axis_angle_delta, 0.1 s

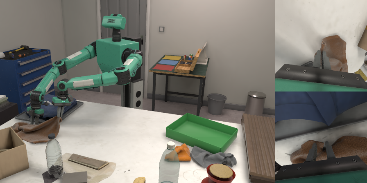R 801 -25 816, 23 2 -97, -40 92 -7, 26. L 716 209 946, 20 -7 -98, 97 -10 21, 5. Base. Camera 1413 1634 1687, -66 -67 -35, -72 70 2

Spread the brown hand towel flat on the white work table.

right position: 0.1 -0.1 -0.3; rotation: -0.36 0.93 -0.11 0.1; gripper: 2.0
left position: 0.0 0.0 0.0; gripper: 0.7
base: 0.0 0.0 0.0
